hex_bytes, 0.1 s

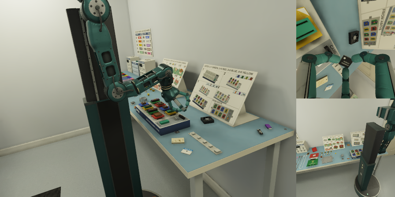R 157 410 970, 62 78 -8, 66 -57 -48, 33, tips 0 -24 135, 22 13 137, -22 13 137. Base. Camera 509, -4 32 95, 99 11 0

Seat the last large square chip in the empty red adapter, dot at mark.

7A47127888D5742957E0E800800800800800800800800800800800800
